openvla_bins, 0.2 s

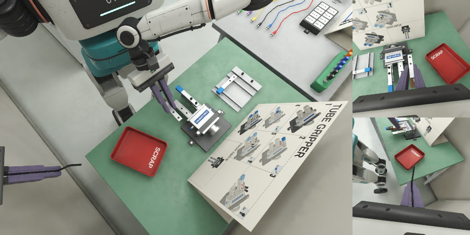R -342 153 533, 53 15 83, 25 91 -32, 4. L -23 -36 641, 36 69 63, -76 61 -24, 15. Base. Camera 703, 3 -34 -94

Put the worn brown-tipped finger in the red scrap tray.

128 128 128 128 128 128 0 105 154 118 127 133 142 1 128 128 128
